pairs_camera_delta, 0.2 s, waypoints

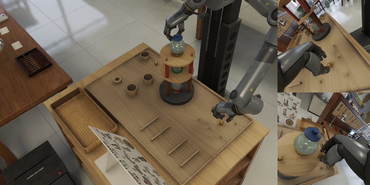R 172 -266 1321, 6 67 74, -99 12 -3, 10, tips 16 34 123, 25 62 125, 6 59 124, -13 42 57. L 407 119 1314, 9 65 75, 77 44 -47, 33, tips 17 -22 124, 26 -72 125, 6 -71 125, -13 -40 67. Base. Camera 1173, -9 -65 -75

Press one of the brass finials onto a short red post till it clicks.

R: position x=+1 y=+1 z=+2 rotation rx=-0.6 ry=-0.6 rz=+0.6 grip=-10 thumb thumb_x=+2 thumb_y=+14 thumb_z=-5 index index_x=-1 index_y=-9 index_z=-3 middle middle_x=+0 middle_y=-6 middle_z=-3 ring ring_x=+0 ring_y=-1 ring_z=+0 | L: position x=+0 y=+0 z=+0 grip=-1 thumb thumb_x=+0 thumb_y=+0 thumb_z=+0 index index_x=+0 index_y=+1 index_z=-1 middle middle_x=+0 middle_y=+0 middle_z=+0 ring ring_x=+0 ring_y=+0 ring_z=-1 | base forward=+0 left=+0 turn_left=+0.0
